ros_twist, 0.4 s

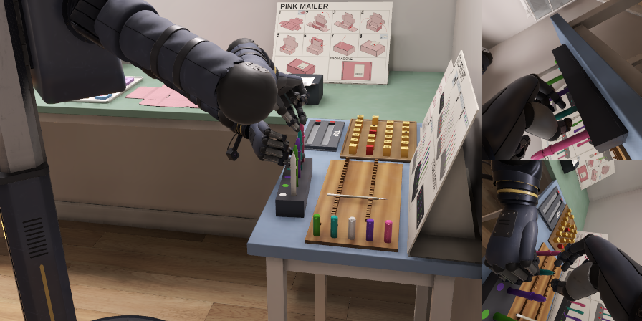R 467 -221 154, 36 -35 -86, 70 72 0, 20, tips 15 29 124, 24 64 125, 6 64 125, -10 40 66, -21 39 60. L 469 -222 68, 71 -65 -26, 68 74 0, 9, tips 15 -30 124, 15 -64 125, 7 -43 74, -10 -40 66, -21 -39 59. Base. Camera -205 -1308 615, 40 83 -39, 89 -45 -5

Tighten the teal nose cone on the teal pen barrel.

right_twist: {linear: {x: 0.000, y: 0.000, z: 0.000}, angular: {x: 0.00, y: 0.00, z: 0.00}}
right_gripper: {position: 0.020}
right_thumb: {thumb_x: 0.000, thumb_y: 0.000, thumb_z: 0.000}
right_index: {index_x: 0.000, index_y: 0.000, index_z: 0.000}
right_middle: {middle_x: 0.000, middle_y: 0.000, middle_z: 0.000}
right_ring: {ring_x: 0.000, ring_y: 0.000, ring_z: 0.000}
right_little: {little_x: 0.000, little_y: 0.000, little_z: 0.000}
left_twist: {linear: {x: 0.000, y: 0.000, z: 0.000}, angular: {x: 0.00, y: 0.00, z: 0.00}}
left_gripper: {position: 0.004}
left_thumb: {thumb_x: 0.000, thumb_y: -0.007, thumb_z: 0.000}
left_index: {index_x: 0.000, index_y: 0.009, index_z: 0.000}
left_middle: {middle_x: 0.000, middle_y: 0.000, middle_z: 0.000}
left_ring: {ring_x: 0.000, ring_y: 0.000, ring_z: 0.000}
left_little: {little_x: 0.000, little_y: 0.000, little_z: 0.000}
cmd_vel: {linear: {x: 0.000, y: 0.000}, angular: {z: 0.000}}
